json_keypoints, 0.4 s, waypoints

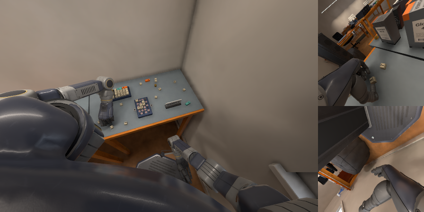R 108 -149 656, -73 -62 27, -19 -19 -96, 96, tips 15 -12 123, 21 106 124, 4 106 125, -13 107 122, -28 104 102. L 251 412 808, -6 -2 -100, 97 23 -6, 19, tips 17 -23 106, 17 -71 108, 6 -43 74, -10 -40 66, -22 -39 59. Base. Camera 96 25 1438, 49 18 -86, 34 -94 0
{"right": {"points": [195.8, -73.8, 624.0, 118.8, -137.5, 712.1, 96.8, -159.8, 600.4], "thumb": [15.0, -12.0, 123.1], "index": [21.1, 105.7, 124.2], "middle": [4.0, 106.3, 125.3], "ring": [-12.5, 106.7, 121.6], "little": [-28.1, 104.4, 102.2]}, "left": {"points": [257.8, 413.4, 927.3, 269.9, 416.1, 806.3, 231.8, 407.1, 808.7], "thumb": [16.9, -22.9, 106.5], "index": [16.7, -71.0, 107.8], "middle": [6.2, -43.2, 73.8], "ring": [-9.6, -40.2, 66.2], "little": [-21.5, -38.5, 59.2]}, "base": [0.0, 0.0, 0.000]}

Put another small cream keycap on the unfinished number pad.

{"right": {"points": [195.2, -73.4, 625.0, 118.2, -138.2, 712.3, 96.7, -159.7, 600.4]}, "left": {"points": [259.4, 412.9, 919.8, 267.0, 414.7, 799.0, 237.2, 407.5, 801.0], "thumb": [17.0, -27.5, 106.4], "index": [18.1, -62.4, 107.9], "middle": [6.2, -43.2, 72.9], "ring": [-9.7, -40.2, 66.3], "little": [-21.3, -38.6, 59.2]}, "base": [0.0, -0.1, 0.000]}
